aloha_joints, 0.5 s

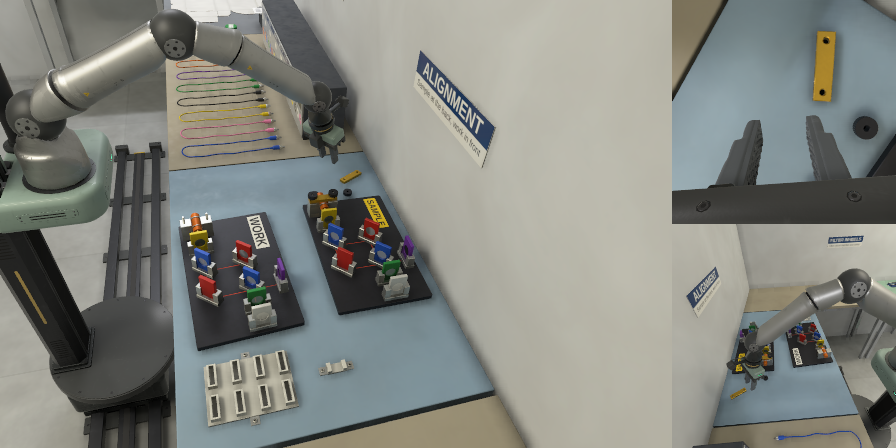R joints 12 55 15 72 0 41 -40, 737 6 88, 25 19 -95, 59 -81 -1, 35. Torso joints 576. Base. Camera 394 -1095 869, 24 70 -67, 96 -27 7
[0.201, 0.955, 0.257, 1.256, -0.005, 0.708, -0.701, 0.32, 0.576, 0.000, 0.000, 0.000]

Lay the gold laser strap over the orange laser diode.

[0.143, 1.151, 0.208, 0.909, 0.012, 0.785, -0.590, 0.32, 0.576, 0.000, 0.000, 0.000]
